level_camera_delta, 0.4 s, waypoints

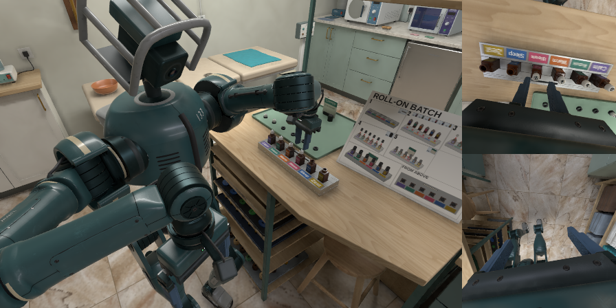R -71 454 250, 0 100 0, -64 0 -77, 110. L 242 565 811, 0 100 0, -46 0 89, 34. Base. Camera 685, -2 60 80, 100 4 0

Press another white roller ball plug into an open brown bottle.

R501500501500500500500 L487485594500562500500 B500500500
